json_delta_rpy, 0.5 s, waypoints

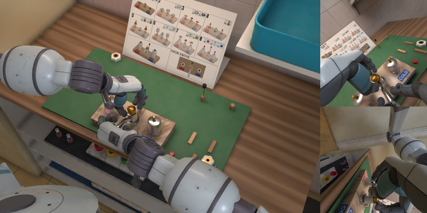R 525 285 108, 56 53 -64, -54 82 20, 22, tips 22 37 153, 30 79 154, 6 80 154. L 600 317 115, 0 -2 -100, -100 -2 0, 36, tips 22 -29 153, 34 -86 155, 9 -86 155. Base. Camera 237 -276 1043, 38 46 -80, 76 -65 -1

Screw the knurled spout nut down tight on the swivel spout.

{"right": {"position": {"x": 0.0, "y": -0.1, "z": 0.1}, "thumb": {"thumb_x": 0.2, "thumb_y": 0.2, "thumb_z": 0.0}, "index": {"index_x": 0.2, "index_y": 0.1, "index_z": 0.0}, "middle": {"middle_x": 0.0, "middle_y": -0.5, "middle_z": 0.1}}, "left": {"position": {"x": 0.0, "y": -0.1, "z": -3.0}, "rotation": {"roll": 0.7, "pitch": -0.1, "yaw": 40.8}, "thumb": {"thumb_x": -0.3, "thumb_y": 0.3, "thumb_z": 0.0}, "index": {"index_x": -0.2, "index_y": -0.2, "index_z": -0.8}, "middle": {"middle_x": 0.0, "middle_y": 0.1, "middle_z": 0.0}}, "base": {"forward": 0.1, "left": 0.1, "turn_left": 0.0}}
